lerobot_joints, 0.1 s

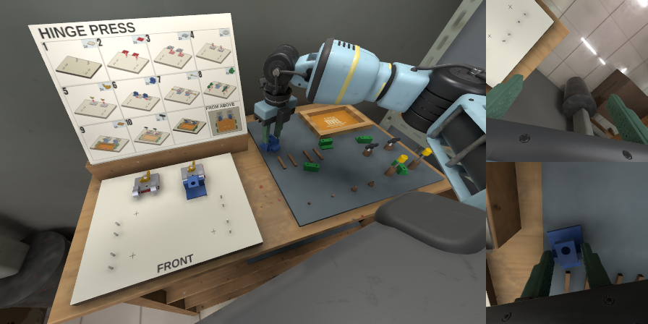R joints 120 49 -89 91 -90 92 33, 559 -298 55, 0 -1 -100, 16 -99 1, 36. L joints 153 63 -94 117 -64 107 -99, 399 308 241, -1 0 -100, -42 91 0, 110. Torso joints 373. Base. Head -25 48. Camera 198 -33 423, 61 -28 -74, -42 -91 0
{"right_j1.pos": 119.8, "right_j2.pos": 48.8, "right_j3.pos": -88.7, "right_j4.pos": 91.4, "right_j5.pos": -90.0, "right_j6.pos": 91.7, "right_j7.pos": 33.5, "right_grip.pos": 33, "left_j1.pos": 153.1, "left_j2.pos": 63.3, "left_j3.pos": -93.5, "left_j4.pos": 116.6, "left_j5.pos": -63.7, "left_j6.pos": 106.7, "left_j7.pos": -98.6, "left_grip.pos": 100, "t1.pos": 372.8, "forward.pos": 0.0, "left.pos": 0.0, "turn_left.pos": 0.0, "pan.pos": -24.9, "tilt.pos": 48.0}

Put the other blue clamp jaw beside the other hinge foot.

{"right_j1.pos": 119.5, "right_j2.pos": 48.9, "right_j3.pos": -88.7, "right_j4.pos": 91.3, "right_j5.pos": -90.0, "right_j6.pos": 91.4, "right_j7.pos": 33.3, "right_grip.pos": 33, "left_j1.pos": 153.1, "left_j2.pos": 63.3, "left_j3.pos": -93.5, "left_j4.pos": 116.6, "left_j5.pos": -63.7, "left_j6.pos": 106.7, "left_j7.pos": -98.6, "left_grip.pos": 100, "t1.pos": 372.8, "forward.pos": 0.1, "left.pos": 0.0, "turn_left.pos": 0.0, "pan.pos": -24.9, "tilt.pos": 48.0}
